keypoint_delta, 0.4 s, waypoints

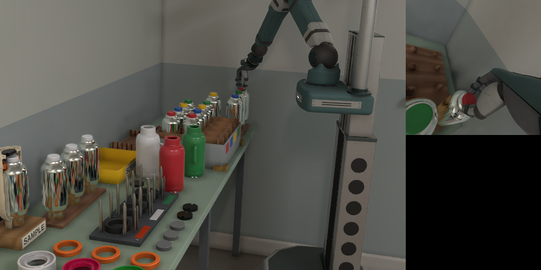R 216 491 2636, -1 100 1, -44 -1 90, 27, tips 15 25 124, 24 66 126, 6 67 125. Base. Camera 689, 1 27 96, 100 -4 0

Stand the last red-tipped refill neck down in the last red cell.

R500479500494500513506500488t502519495i499490497m500491497 B500500500
